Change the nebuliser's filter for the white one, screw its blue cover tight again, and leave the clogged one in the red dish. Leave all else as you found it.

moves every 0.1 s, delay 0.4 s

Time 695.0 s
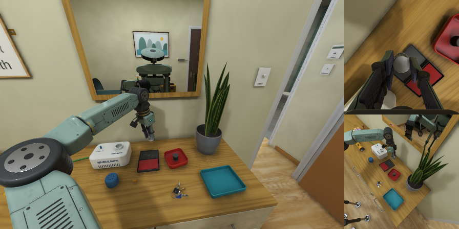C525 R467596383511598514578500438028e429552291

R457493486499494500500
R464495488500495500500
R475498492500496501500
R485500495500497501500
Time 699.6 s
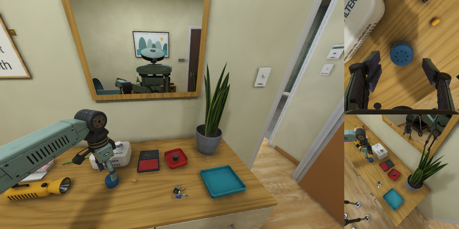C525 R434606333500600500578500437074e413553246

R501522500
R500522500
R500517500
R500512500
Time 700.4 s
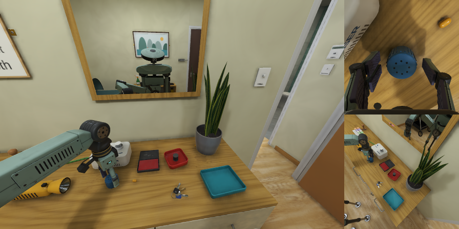C525 R434618333500600500578500437074e412557246

hold
hold
hold
hold
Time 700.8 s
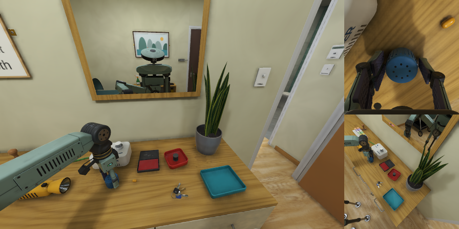C525 R434620333500600500578500437057e411558246

hold
R500494500
R500486500500499500500
R499473501500497500500
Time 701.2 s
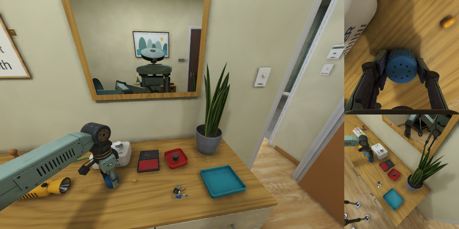C525 R434620333500600500578500437049e411558246

R499462503500496500500
R499456510500496500500e507483510
R498455520500495500500
R497462532500495500500
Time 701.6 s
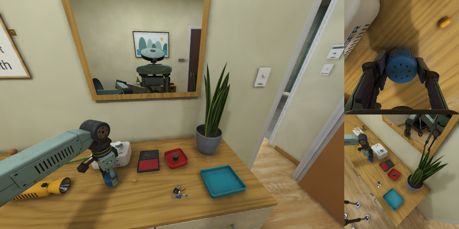C525 R434615333500600500578500438049e412557246

R496470541500495500500
R494481548500495500500
R494491549500495501500
R495496545501495501500
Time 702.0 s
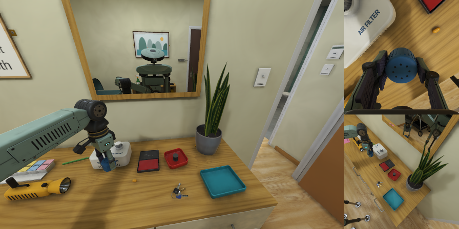C525 R433597340500600500582500443049e415549250

R495498540501496501500
R496501528501497501500
R497503517
R499503507
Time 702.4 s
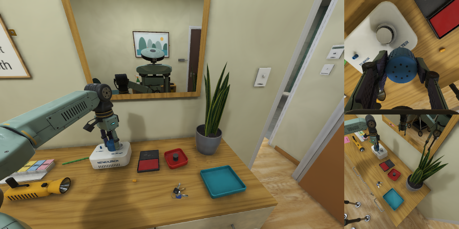C525 R431589360501600499586499450049e421546269

hold
hold
R499500500
R499501500
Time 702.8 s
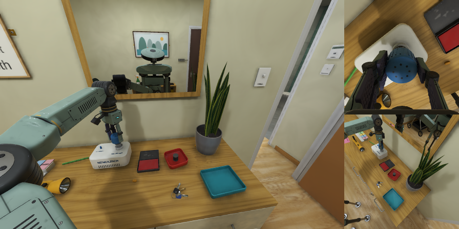C525 R429589370500600500588500453049e426547282

R500506500
R500512500
R500516500
R500518500
R500515500
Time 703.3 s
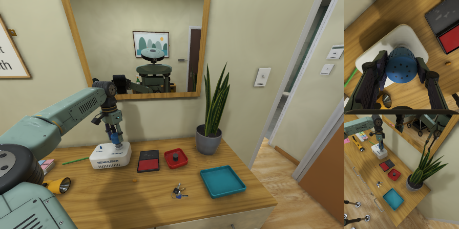C525 R429590370500600500588500453049e426547282

R500511500
R501507500
R500505500
hold
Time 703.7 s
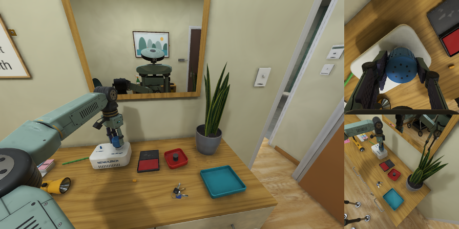C525 R429596370500600500588500453049e424550281

hold
R500502500500523500500
R500502500500546500500e495513502
R500502500500555500500
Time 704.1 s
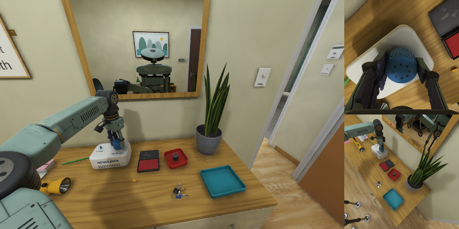C525 R429599370500600500588500453049e423551281

R499502500500556500500
R499502500500556500500
R499502500500556500500
R499502500500556500500
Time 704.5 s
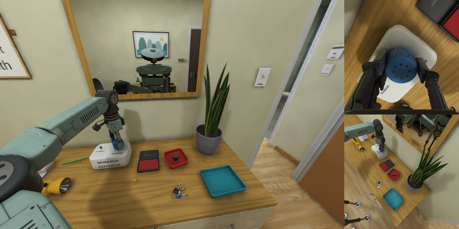C525 R430599370500600500560500420049e422553282

R499502500500557500500
R499502500500556500500
R499502500500556500500
R499502500500556500500
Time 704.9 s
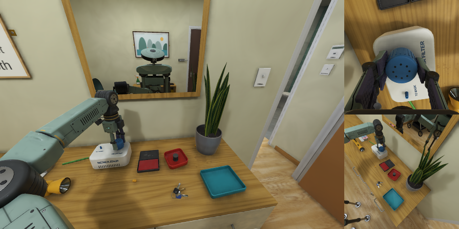C525 R429599370500600500481500402049e421557282

R500502501500557500500
R500502501500557500500e501498500
R499502501500558500500
R499502500500557500500
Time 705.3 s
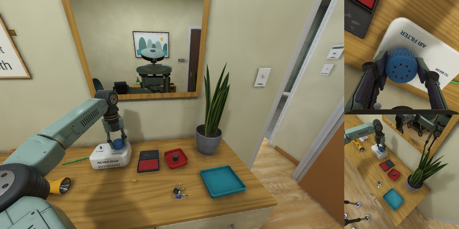C525 R429599370500600500415500447049e420560283

R500502501500556500500
R500502501500557500500e501496499
R500502501500556500500
R500502500500557500500
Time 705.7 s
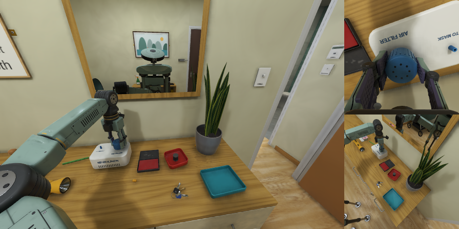C525 R429599370500600500404500528049e420561283

R500502500500556500500
R500502500500556500500e500500501
R500502500500556500500e501494498
R500502500500556500500
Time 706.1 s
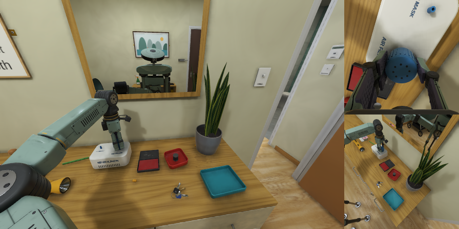C525 R429599370500600500457500590049e420560283

R500502500500557500500
R500502500500557500500
R500502500500552500517
R500502500500532500500
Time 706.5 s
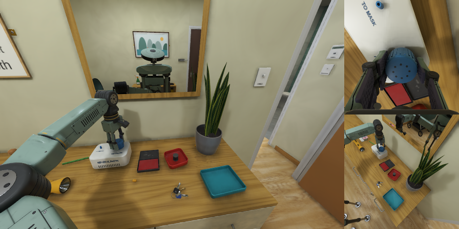C525 R429599371500600500537500593049e420560283

R500501500500513500500
hold
hold
hold
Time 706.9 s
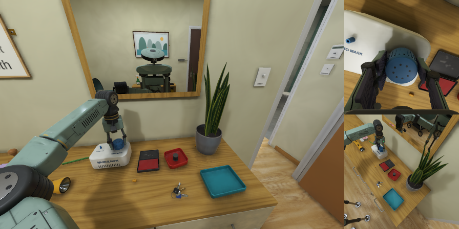C525 R429600370500600500592500540053e420562284

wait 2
R500500500500477500500
R500500500500453500500
R500500500500445500500
R500499500500445500500
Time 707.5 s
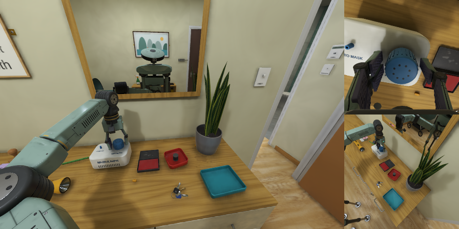C525 R429600370500600500594500535066e420563284

R499499500500445500500
R500500500500445500500
R500500500500445500500
R500500500500445500500
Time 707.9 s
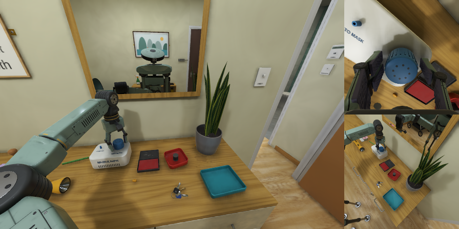C525 R429600370500600500561500579066e420561284

R500500500501444500500
R500500500500445500500
R500500500500445500500
R500499500500443500500e504487497
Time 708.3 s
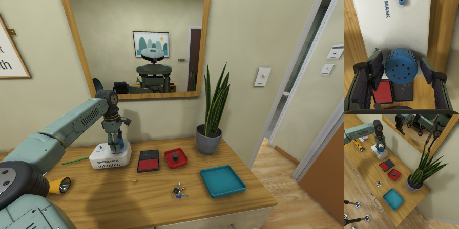C525 R429600370500600500483500599066e421558283

R500500499500444500500
R500499500500444500500
R500500500500444500500e501496499
R500500500500444500500e499501500
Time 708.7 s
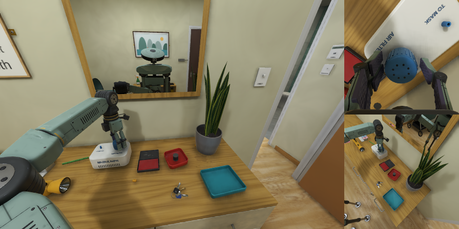C525 R429600371500600500416500554066e422555282

R500500500500445500500
R500500500500445500500e501498500
R501499500500445500500e499502500
R500500500500444500500
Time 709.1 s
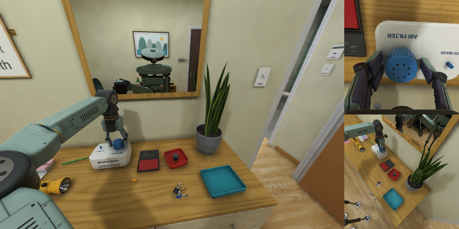C525 R429600370500600500404500472066e423551281

R500500500500444500500e500500500
R500500500500445500500e499503500
R500500500500445500500
R500500500500444500473e500501500
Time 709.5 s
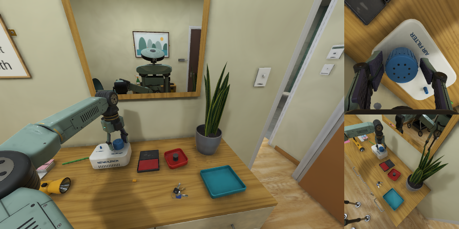C525 R429600370500600500456500410066e423551281

R500499500500445500500
R500500500500449500500e501497500
R500500500500467500500
hold
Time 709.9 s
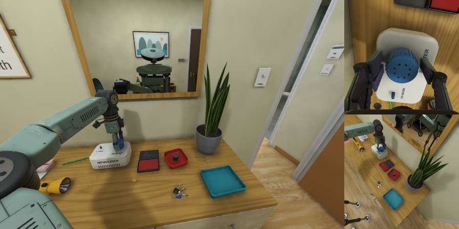C525 R429600370500600500538500407066e424550281

R499501500500498500500
hold
hold
hold
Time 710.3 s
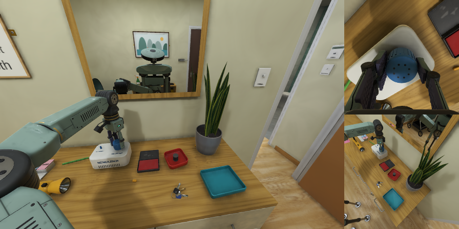C525 R429600370500600500588500452050e424549281

R499501500500523500500
R500501500500547500500
R500501500500556500500
R500501500500557500500
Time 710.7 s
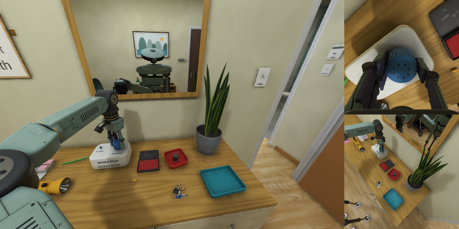C525 R429600370500600500589500454049e424549281

R499501500500556500500
R499501500500556500500
R499501500500556500500
R499501500500555500500
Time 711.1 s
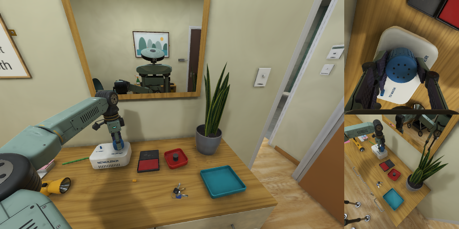C525 R430600370500600500543500409049e423552281

R499501500500554500500
R499501500500556500500
R499501500500555500500
R500501501500556500500
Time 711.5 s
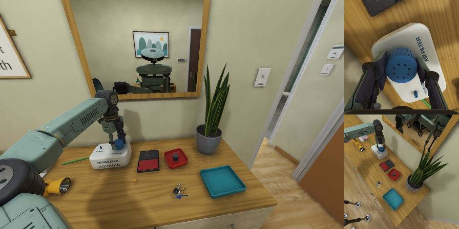C525 R429600370500600500461500408049e421556282

R500501501500556500500
R500501501500555500500
R500501501500556500500e501497499
R499501500500556500500
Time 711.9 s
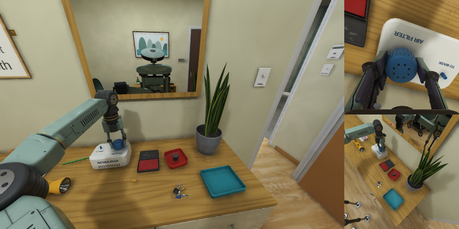C525 R429600370500600500406500467049e420559283

R500501500500555500500
R500501501500557500500
R500501501500556500500e500500499
R500501500500555500500e501494499
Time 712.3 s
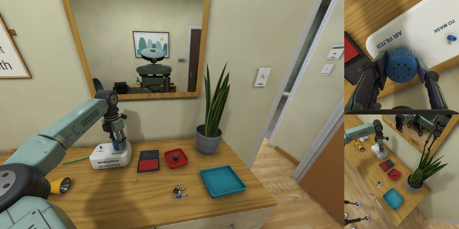C525 R429600370500600500412500548049e420560283

R500501500500555500500
R500501500500555500500
R500501500500556500500
R500501500500557500500e501495499
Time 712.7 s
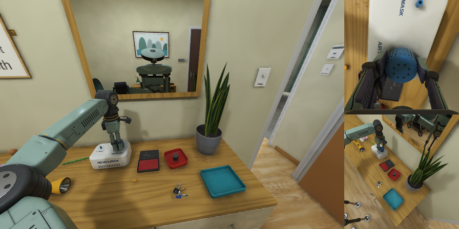C525 R429600370500600500477500597049e420561283

R500501500500557500500
R500501500500552500517
R500501500500532500500
R500500500500512500500
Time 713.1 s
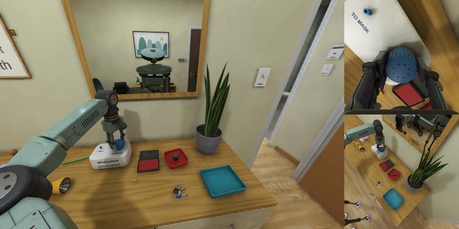C525 R429600370500600500557500582049e420562284

hold
hold
hold
hold
